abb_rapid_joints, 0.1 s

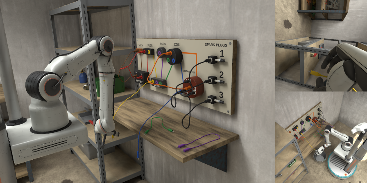R joints -19 62 127 -22 -84 -48, 478 310 655, 74 35 -58, -40 92 5, 17, tips 24 40 154, 24 94 157, 9 62 105, -14 57 94, -31 55 84. Torso joints 512. Base. Camera -118 -1049 1315, 49 83 -26, 85 -52 -7
MoveAbsJ [-18.6,62.5,126.6,-21.6,-84.2,-47.8], vmax, fine, tool0;
g_MoveTo 17.1;
Set_thumb [23.7,39.6,154.2];
Set_index [24.2,94.1,156.9];
Set_middle [8.8,61.9,105.1];
Set_ring [-13.8,57.0,93.5];
Set_little [-30.7,55.3,84.2];
Set_torso [512.0];
Set_base [0.0,0.0,0.0];

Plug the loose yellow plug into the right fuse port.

MoveAbsJ [-18.8,64.1,124.8,-22.3,-83.9,-47.2], vmax, fine, tool0;
g_MoveTo 17.0;
Set_thumb [23.7,39.8,154.2];
Set_index [24.1,93.9,156.9];
Set_middle [8.4,62.5,104.6];
Set_ring [-13.8,57.1,93.3];
Set_little [-30.4,55.2,84.2];
